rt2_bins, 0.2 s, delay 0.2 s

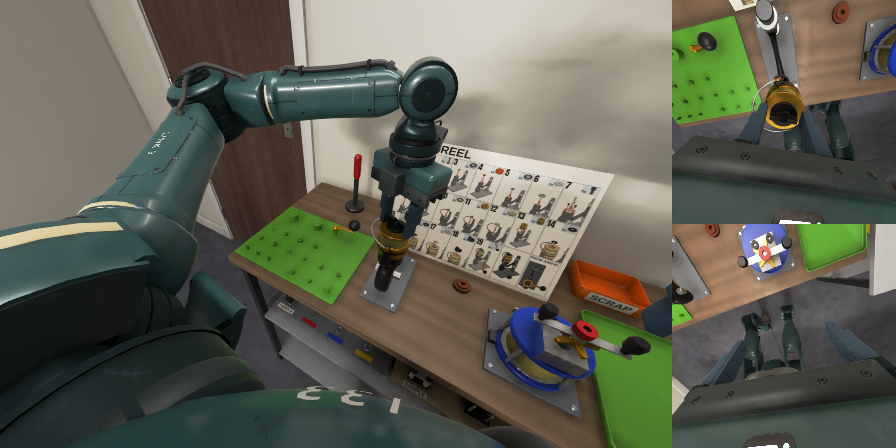R 317 -154 318, 0 0 -100, 0 -100 0, 110. L 415 155 220, 0 0 -100, -31 -95 0, 45. Base. Head 37 40. Camera 97 51 484, 61 46 -64, 60 -80 0

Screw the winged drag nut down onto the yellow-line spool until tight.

0 128 128 128 128 128 128 0 128 128 128 128 128 212 151 128 128 128 128 128
